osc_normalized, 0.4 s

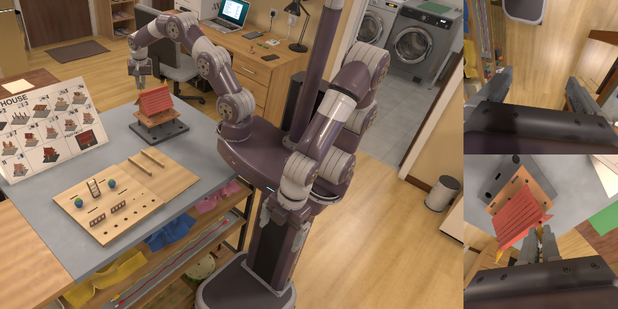R 66 -727 238, -12 -16 -98, 84 -54 -1, 12. L 301 203 298, 1 0 -100, 0 100 0, 94. Base. Camera 867 450 1013, -62 -48 -63, -68 73 11

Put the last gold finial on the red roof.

[-0.001, 0.000, -0.062, -0.015, -0.004, -0.004, 1.00, 0.000, 0.000, 0.000, 0.000, 0.000, 0.000, -1.00, 0.000, 0.000, 0.000]
